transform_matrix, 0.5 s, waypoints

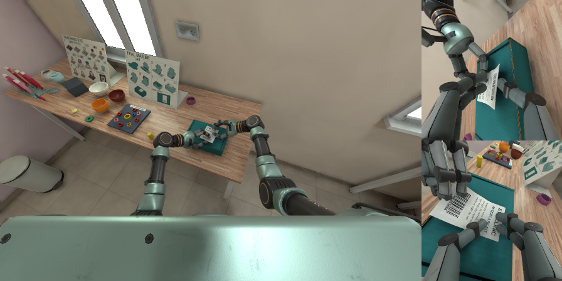R 603 -25 91, 27 79 -55, 94 -11 31, 15, tips 0 -17 146, 12 15 146, -12 15 146. L 534 25 109, 40 -77 -51, -52 27 -81, 16, tips 0 17 145, 12 -16 146, -12 -16 147. Base. Head 0 57. Camera 121 0 738, 54 0 -84, 0 -100 0
right matrix: -0.188 0.944 0.272 0.603 0.604 -0.107 0.790 -0.025 0.775 0.313 -0.550 0.091; gripper: 0.015; thumb: 0.000 -0.017 0.146; index: 0.012 0.015 0.146; middle: -0.012 0.015 0.146
left matrix: -0.755 -0.523 0.397 0.534 -0.586 0.266 -0.765 0.025 0.294 -0.810 -0.507 0.109; gripper: 0.016; thumb: 0.000 0.017 0.145; index: 0.012 -0.016 0.146; middle: -0.012 -0.016 0.147
base: 0.000 0.000 0.000
head: 0.000 1.001

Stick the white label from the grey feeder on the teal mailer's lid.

right matrix: -0.186 0.944 0.272 0.601 0.615 -0.103 0.781 -0.026 0.766 0.313 -0.562 0.081; gripper: 0.023; thumb: 0.000 -0.025 0.148
left matrix: -0.754 -0.526 0.393 0.532 -0.586 0.268 -0.765 0.026 0.297 -0.807 -0.510 0.109; gripper: 0.014; thumb: 0.000 0.016 0.144; index: 0.012 -0.015 0.146
